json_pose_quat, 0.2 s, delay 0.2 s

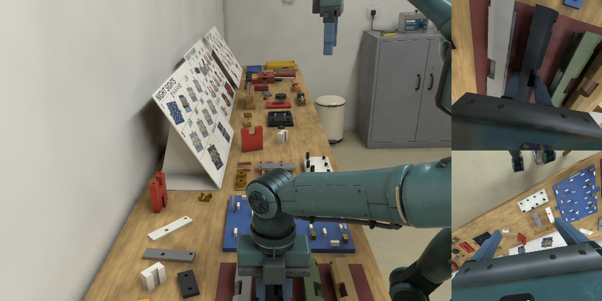R 399 -119 342, 0 0 -100, 0 100 0, 110. L 430 412 12, 0 0 -100, -97 -24 0, 29. Base. Camera 323 894 510, 31 -86 -41, -95 -32 -6
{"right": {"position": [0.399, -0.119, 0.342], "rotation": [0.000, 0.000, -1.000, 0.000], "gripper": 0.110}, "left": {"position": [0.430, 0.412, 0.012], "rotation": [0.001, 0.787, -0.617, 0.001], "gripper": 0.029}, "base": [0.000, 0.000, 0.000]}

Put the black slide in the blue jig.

{"left": {"position": [0.429, 0.409, 0.046], "gripper": 0.001}}
